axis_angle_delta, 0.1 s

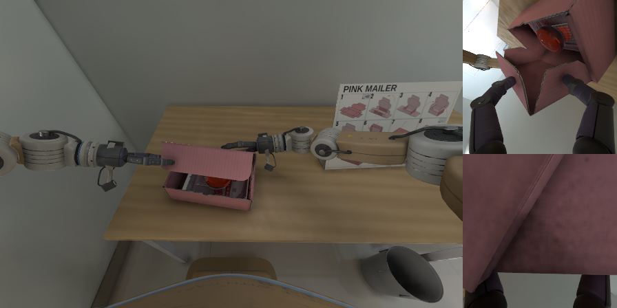R 472 7 95, 4 97 -25, -49 24 84, 80, tips 0 -49 146, 0 48 147. L 378 180 159, 22 -89 -40, 64 44 -63, 72, tips 0 43 145, 0 -45 146. Base. Head 0 49. Camera 105 1 502, 65 0 -76, 0 -100 0

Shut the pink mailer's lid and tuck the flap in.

right position: -0.1 0.1 0.0; rotation: -0.62 -0.52 0.59 0.9; gripper: 7.9; thumb: 0.0 0.0 0.0
left position: 0.0 0.3 -0.5; rotation: 0.09 -0.95 0.29 17.3; gripper: 6.8; thumb: 0.0 0.0 0.0; index: 0.0 0.3 0.0
base: 0.0 0.0 0.0
head: 0.1 0.0
